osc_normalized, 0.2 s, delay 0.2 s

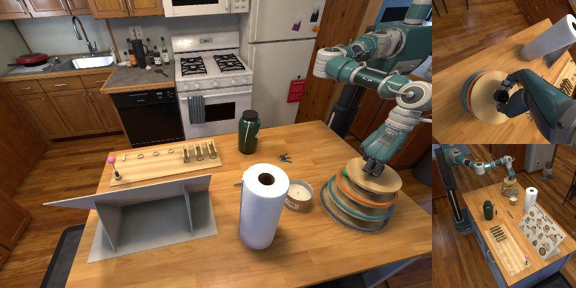R 549 -484 207, -10 31 -94, 33 -88 -33, 29, tips 15 25 124, 24 67 125, 6 69 125, -10 42 56, -22 41 51. Base. Camera 870 -1038 667, -76 12 -64, 19 98 -4

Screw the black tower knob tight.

[-0.003, 0.004, -0.002, -0.004, 0.004, -0.690, 0.72, 0.000, 0.000, 0.000, 0.000, 0.000, 0.000, 0.000, 0.000, 0.000, 0.000, 0.000, 0.000, 0.000, 0.000, 0.000, 0.000, 0.000, 0.000]
